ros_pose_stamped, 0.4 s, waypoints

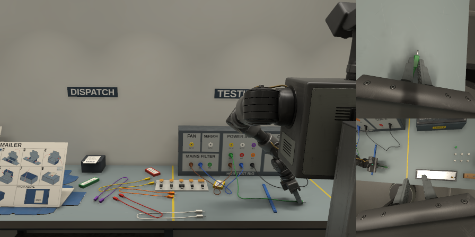R 435 -396 410, 38 20 -91, 34 -94 -6, 30. L 470 -54 22, -3 -46 -88, -100 6 0, 11. Base. Camera -763 466 683, 97 5 -22, 6 -100 2
right_pose: {position: {x: 0.4353, y: -0.3957, z: 0.4099}, orientation: {x: -0.963, y: -0.161, z: -0.207, w: 0.068}}
right_gripper: {position: 0.0296}
left_pose: {position: {x: 0.4701, y: -0.0537, z: 0.0219}, orientation: {x: 0.665, y: -0.708, z: 0.163, w: 0.176}}
left_gripper: {position: 0.0107}
base: {forward: 0.0000, left: 0.0000, turn_left: 0.000}

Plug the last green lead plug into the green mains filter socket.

right_pose: {position: {x: 0.4351, y: -0.3955, z: 0.4101}, orientation: {x: -0.963, y: -0.161, z: -0.207, w: 0.068}}
left_pose: {position: {x: 0.5055, y: 0.0211, z: 0.1469}, orientation: {x: 0.758, y: -0.600, z: 0.189, w: 0.172}}
left_gripper: {position: 0.0000}
